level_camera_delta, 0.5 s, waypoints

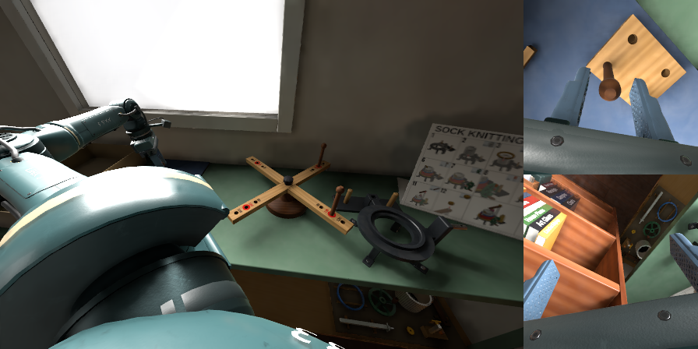R 449 73 -65, 0 100 0, -61 0 79, 110. L -376 359 554, 17 98 7, 39 0 -92, 41. Base. Head 52 36. Camera 478, 0 59 81, 100 0 0

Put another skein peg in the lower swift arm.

R500500500 L501500500500500500460
